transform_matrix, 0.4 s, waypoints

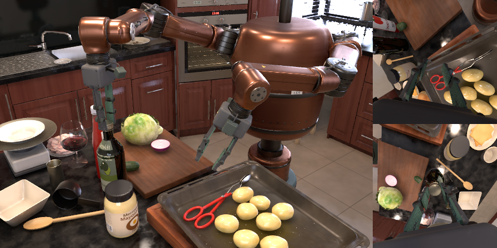R 655 -553 281, 0 1 -100, 98 -19 -1, 35. L 651 -242 171, -1 -43 -90, 9 90 -43, 46. Camera 1575 -156 766, -88 -15 -46, -16 99 -1
right matrix: 0.194 0.981 -0.004 0.655 0.981 -0.194 0.008 -0.553 0.007 -0.005 -1.000 0.281; gripper: 0.035
left matrix: -0.996 0.085 -0.012 0.651 0.082 0.899 -0.430 -0.242 -0.026 -0.429 -0.903 0.171; gripper: 0.046

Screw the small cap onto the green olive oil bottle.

right matrix: 0.194 0.981 -0.004 0.654 0.981 -0.194 0.008 -0.552 0.007 -0.005 -1.000 0.284; gripper: 0.020
left matrix: -0.909 0.404 0.104 0.666 0.345 0.869 -0.355 -0.216 -0.233 -0.287 -0.929 0.164
